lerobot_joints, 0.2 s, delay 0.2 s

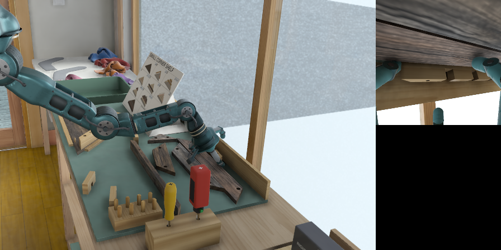R joints 10 49 56 -8 -72 -84, 757 -51 60, 58 44 -69, -11 87 47, 110, tips 0 -64 152, 55 32 152, -55 32 152. Torso joints 602. Base. Camera 116 -1228 725, 38 84 -39, 92 -39 4
{"j1.pos": 9.6, "j2.pos": 49.0, "j3.pos": 55.7, "j4.pos": -8.3, "j5.pos": -71.7, "j6.pos": -83.7, "grip.pos": 74, "thumb_x.pos": 0.0, "thumb_y.pos": -63.6, "thumb_z.pos": 152.3, "index_x.pos": 54.6, "index_y.pos": 31.5, "index_z.pos": 152.3, "middle_x.pos": -54.6, "middle_y.pos": 31.5, "middle_z.pos": 152.4, "t1.pos": 602.3, "forward.pos": 0.0, "left.pos": 0.0, "turn_left.pos": 0.0}

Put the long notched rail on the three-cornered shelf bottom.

{"j1.pos": 8.8, "j2.pos": 42.2, "j3.pos": 69.5, "j4.pos": -8.1, "j5.pos": -79.2, "j6.pos": -83.9, "grip.pos": 74, "thumb_x.pos": 0.0, "thumb_y.pos": -63.1, "thumb_z.pos": 152.4, "index_x.pos": 54.9, "index_y.pos": 31.9, "index_z.pos": 152.3, "middle_x.pos": -54.1, "middle_y.pos": 31.0, "middle_z.pos": 152.2, "t1.pos": 602.2, "forward.pos": -0.2, "left.pos": 0.0, "turn_left.pos": 0.0}
